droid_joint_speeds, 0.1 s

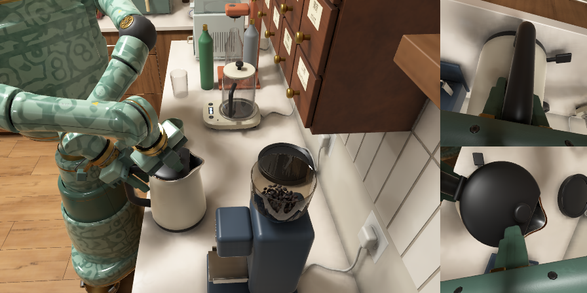R joints 89 3 -96 45 -90 81 -159, 574 32 219, -2 43 -90, 12 90 42, 0. L joints 90 -13 -122 70 103 -101 167, 484 -12 124, 41 41 -81, -71 71 0, 24. Torso joints 460. Camera 1005 -283 759, -50 54 -68, 74 67 -1

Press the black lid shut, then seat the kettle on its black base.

[0.29, 0.47, 0.03, 0.73, -0.01, 0.11, 0.27, 1.00, 0.01, -0.01, 0.00, 0.01, 0.01, -0.02, 0.03, 1.00, 0.001]
